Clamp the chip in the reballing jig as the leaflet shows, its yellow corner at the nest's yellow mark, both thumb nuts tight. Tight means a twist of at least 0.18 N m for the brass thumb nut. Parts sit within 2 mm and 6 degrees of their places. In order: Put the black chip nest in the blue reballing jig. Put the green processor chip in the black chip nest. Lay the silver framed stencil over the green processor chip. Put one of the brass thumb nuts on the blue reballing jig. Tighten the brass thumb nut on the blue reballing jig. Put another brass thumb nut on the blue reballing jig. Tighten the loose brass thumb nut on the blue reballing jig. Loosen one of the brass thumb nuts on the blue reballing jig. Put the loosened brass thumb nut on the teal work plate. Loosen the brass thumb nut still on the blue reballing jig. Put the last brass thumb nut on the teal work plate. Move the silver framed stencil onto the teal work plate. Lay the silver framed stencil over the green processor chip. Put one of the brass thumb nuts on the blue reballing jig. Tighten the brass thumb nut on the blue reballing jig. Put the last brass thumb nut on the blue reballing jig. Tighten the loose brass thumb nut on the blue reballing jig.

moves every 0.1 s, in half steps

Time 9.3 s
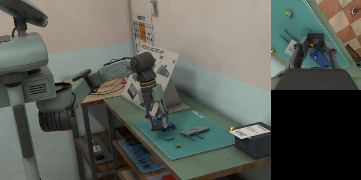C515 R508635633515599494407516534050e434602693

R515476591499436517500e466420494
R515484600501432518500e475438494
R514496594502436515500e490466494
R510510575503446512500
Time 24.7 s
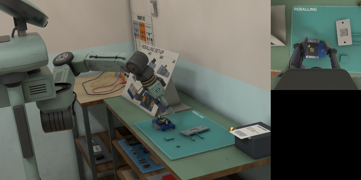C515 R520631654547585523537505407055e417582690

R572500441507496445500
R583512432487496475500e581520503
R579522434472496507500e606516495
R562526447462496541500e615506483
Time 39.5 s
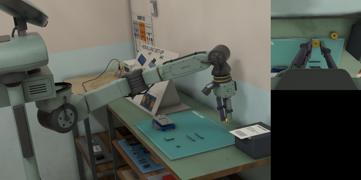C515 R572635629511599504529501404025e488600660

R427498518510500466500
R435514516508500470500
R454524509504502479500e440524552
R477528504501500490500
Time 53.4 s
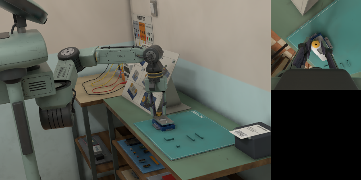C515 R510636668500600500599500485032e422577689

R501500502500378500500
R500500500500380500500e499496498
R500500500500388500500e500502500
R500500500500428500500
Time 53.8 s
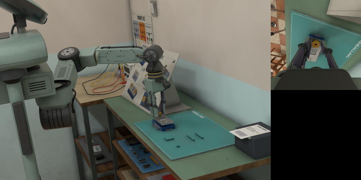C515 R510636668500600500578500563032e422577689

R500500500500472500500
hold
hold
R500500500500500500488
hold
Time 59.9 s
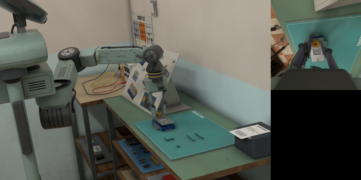C515 R510636668500600500595500532032e422577690

R498500501500386500500
R501500502500430500500e500500500
R500500500500474500500
hold
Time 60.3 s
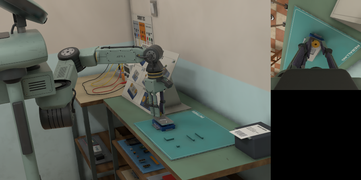C515 R510636668500600500573500569032e422577690

R500500500
R500500500500500500489
R500500500
hold
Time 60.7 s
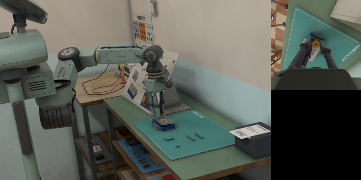C515 R510636668500600500573500569025e422577690

hold
R500500500500508500500
R500500500500550500500
R500500500500596500500e505528509
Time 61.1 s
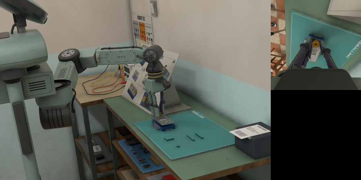C515 R510636668500600500587500549024e422579690

R500500500500618500500
R500500500500620500500e505532509
R500500500500620500500
R500500500500622500500e506530506
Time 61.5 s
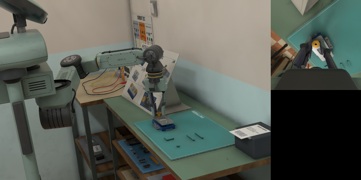C515 R510636668500600500593500462024e423586692

R500500500500622500500
R500500500500620500500e503526505
R500500500500622500500e502516503
R500500500500620500500e497494499
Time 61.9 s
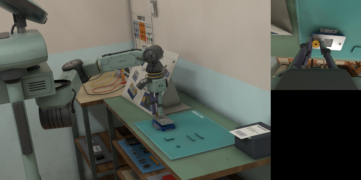C515 R510636668500600500529500404024e424591693

R500500500500620500500e497494499
R501500502500622500500
R500500500500622500500e500500500
R500500500500622500500e499490498
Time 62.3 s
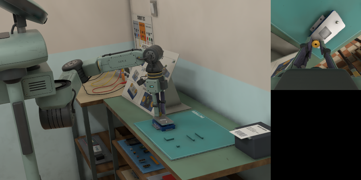C515 R510636668500600500443500418024e424591693

R500500500500620500500e500502500
R500500500500622500500e500500500
R500500500500622500500e497494499
R500500500500622500500e500500500
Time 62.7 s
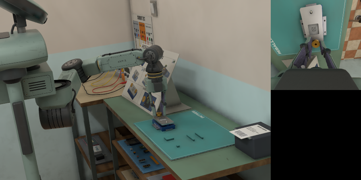C515 R510636668500600500400500494024e424590693

R500500500500622500500e501510502
R500500500500620500500e497494499
R500500500500622500500e502496499
R500500500500620500500e505514501
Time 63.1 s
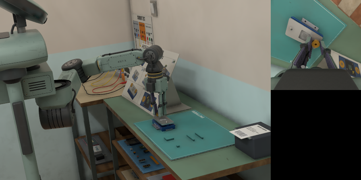C515 R510637668500600500432500573024e424590693

R500500500500622500500e507524503
R500500500500614500510
R500500500500572500508
R500500500500526500500
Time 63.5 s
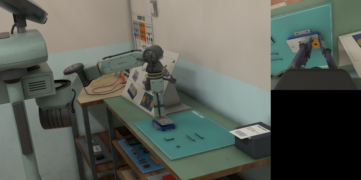C515 R510636668500600500490500600031e425595693

hold
R500500500500492500500e497492499
R500500500500448500500e492464495
R500500500500404500500e488442491
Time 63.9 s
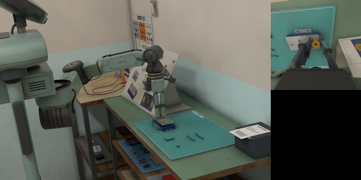C515 R510637668500600500467500594032e425593693

R498500501500382500500e489446490
R498500501500380500500e490460492
R500500500499380498500e495466491
R500498500499380498500e495484496
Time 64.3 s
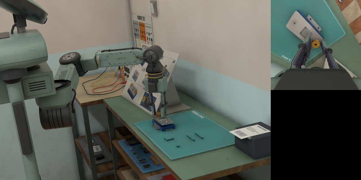C515 R510637668500600500406500533032e423583691

R500498500500380500500
R500500500498380501500e496476493
R500500500500382500500
R500500500500380500500
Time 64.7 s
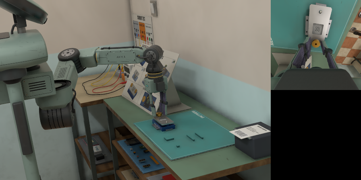C515 R510636668500600500415500447032e422578690

R501500497500382500500e499492498
R500500500500380500500e497504502
R500500500500380500500
R500500500500378500500e501506502
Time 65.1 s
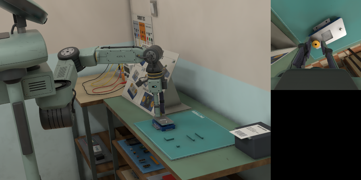C515 R510637668500600500478500403032e422577689

R500500500500382500500
R500500500500380500500e499508503
R500500500500378500500
R502500499500380500500e501492497
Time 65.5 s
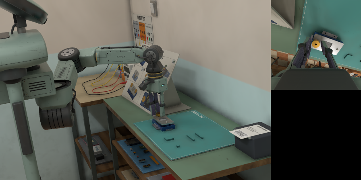C515 R510637668500600500569500428032e422577690

R500500500500378500500e500500500
R500500500500378500500
R501500502500378500500e499506503
R501500502500376500500
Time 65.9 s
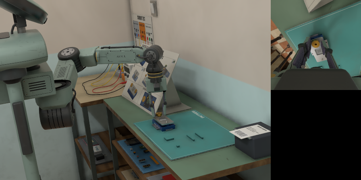C515 R510636668500600500599500510032e422577689

R500500500500378500500e499506503
R498500501500388500500
R500500500500428500500e500500500
hold
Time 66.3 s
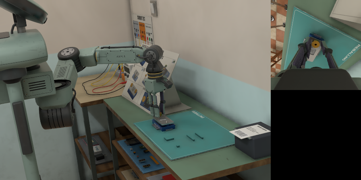C515 R510637668500600500574500567032e422577689

R500500500500496500500
hold
R500500500500500500488
hold
hold
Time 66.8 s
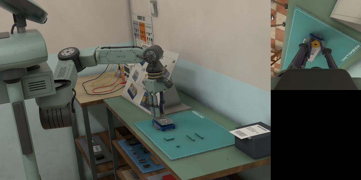C515 R510637668500600500573500569025e422577690

hold
R500500500500508500500
R500500500500550500500
R500500500500596500500e505530509
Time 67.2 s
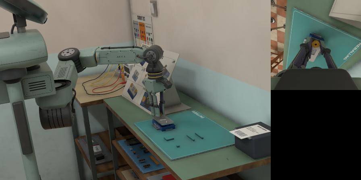C515 R510637668500600500582500557024e422579690

R500500500500618500500
R500500500500620500500e505532509
R500500500500622500500
R500500500500622500500e504530507
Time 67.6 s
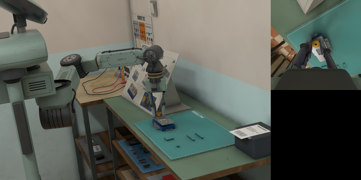C515 R510637668500600500596500473024e424586692

R500500500500622500500
R500500500500622500500e505524504
R500500500500622500500
R500500500500618500500e496498500
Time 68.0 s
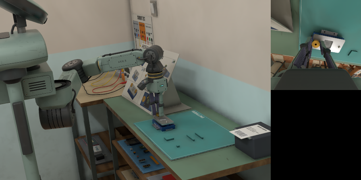C515 R510637668500600500540500408024e425592693

R500500500500622500500e495488499
R500500500500620500500
R500500500500620500500e500500500
R500500500500614500500e496486498
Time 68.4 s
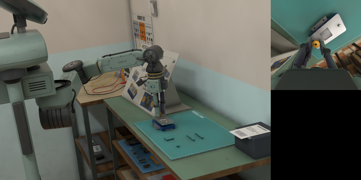C515 R510637668500600500453500412024e424591693

R500500500500588500500
R500500500500560500500
R500500500500544500500e501508502
R500500500500540500500
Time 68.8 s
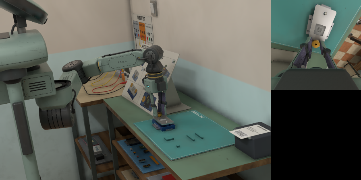C515 R510637668500600500417500444024e425592693

R500500500500540500500
R500500500500544500500e497494499
R500500500500572500500e493478497
R500500500500602500500e497492499
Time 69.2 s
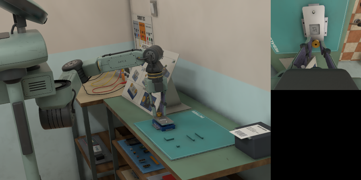C515 R510637668500600500401500484024e424591693

R500500500500616500500e504516502
R500500500500622500500e502498499
R500500500500624500500e499492498
R500500500500622500500e498504501
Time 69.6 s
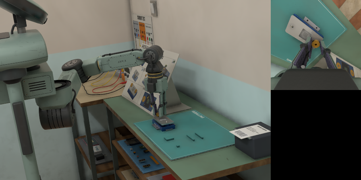C515 R510637668500600500424500565024e424591693

R500500500500622500500
R500500500500614500510e507524503
R500500500500572500508
hold
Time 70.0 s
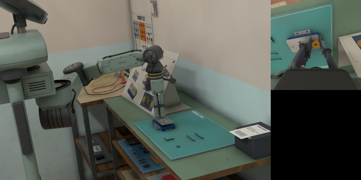C515 R510637668500600500490500599032e425595693

hold
R500500500500492500500
R500500500500450500500e499488498
R500500500500406500500e498478497
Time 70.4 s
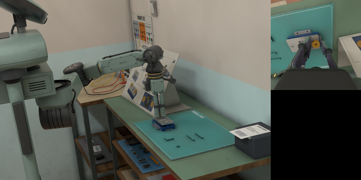C515 R510637668500600500485500599032e425594693

R500500500500384500500e493474497
R498502501500382500500
R500500500500382500500e492472495
R500500500500380500500
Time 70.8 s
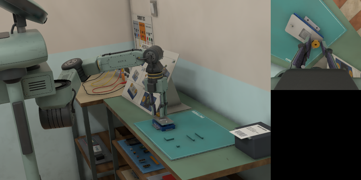C515 R510637668500600500410500544032e424589692

R500498500500384500500e494472494
R500500500499380498500e493466492
R500500500499382498500
R500500500500380500500e492466491
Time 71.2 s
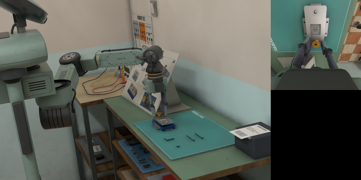C515 R510637668500600500409500459032e423582691

R500500500500382500500
R500500500500380500500
R500500500500382500500e499494498
R500500500500380500500
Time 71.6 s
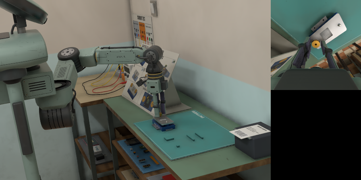C515 R510637668500600500472500404032e422577690

R502500499500380500500e499506503
R500500500500382500500
R500500500500382500500e499506503
R500500500500380500500
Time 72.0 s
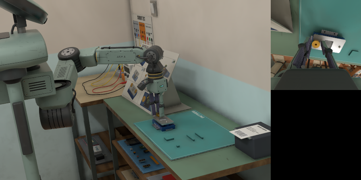C515 R510637668500600500558500418032e422578690

R500500500499382498500
R500500500500380500500e498502501
R500498500500382500500
R503500501500382500500e499508503
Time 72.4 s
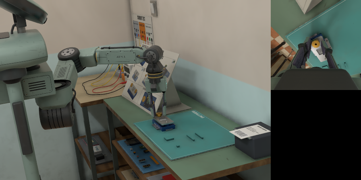C515 R510637668500600500600500493032e422577689

R498500501500382500500
R500500500500390500500
R500500500500430500500
R500500500500474500500
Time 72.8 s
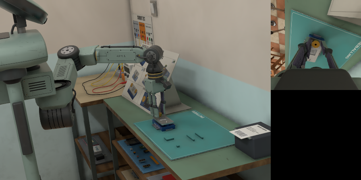C515 R510637668500600500581500559032e422575689

R500500500500496500500
R500500500
R500500500500502500482
hold
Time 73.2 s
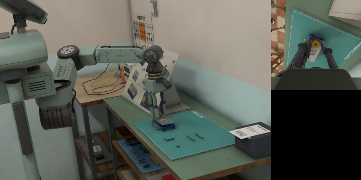C515 R510637668500600500578500563031e422575689

R500500500500500500500
hold
hold
hold
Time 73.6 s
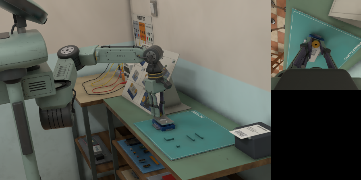C515 R510637668500600500578500563024e422575689

R500500500500508500500
R500500500500546500500
R500500500500588500500
R500500500500608500500e502532511
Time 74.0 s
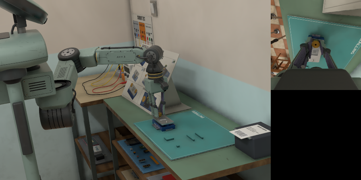C515 R510637668500600500594500534024e422579690

R500500500500614500500
R500500500500616500500e505530509
R500500500500612500500
R499500498500612500500e506528506
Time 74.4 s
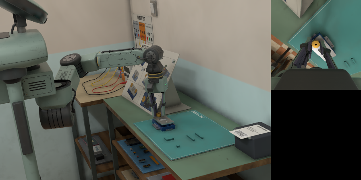C515 R510637668500600500593500462024e423585692

R500500500500616500500
R500500500500616500500e503526505
R500500500500612500500
R500500500500614500500e504516502
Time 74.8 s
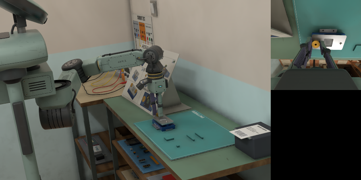C515 R510637668500600500523500403024e424591693

R500500500500614500500e499490498
R498500501500616500500e499492498
R498500501500614500500e503508501
R498500501500612500500e504504500
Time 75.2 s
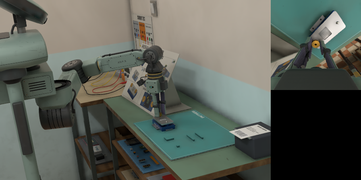C515 R510637668500600500452500412025e424592693

R500500500500616500500e499488498
R500500500500616500500
R500500500500614500500e505514501
R500500500500614500500e499492498
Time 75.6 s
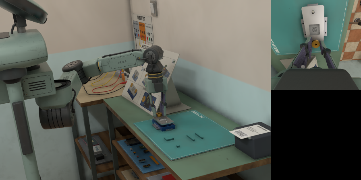C515 R510637668500600499403500477025e425592693

R498500501500614500500e496486498
R500500500500604500500
R500500500502592499500e504516502
R500500500500580500500e501508502
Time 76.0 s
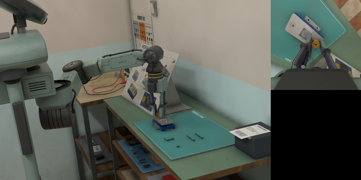C515 R510637668500600500415500553024e425592693

R499500498500570500500e492482498
R500500500500562500500e493480497
R500500500500554500500
R500500500500544500500
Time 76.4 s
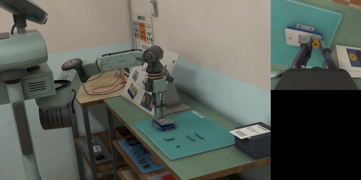C515 R510637668500600500454500589024e424590693

R500500500500538500500e501506502
R497500499500522500500
hold
hold
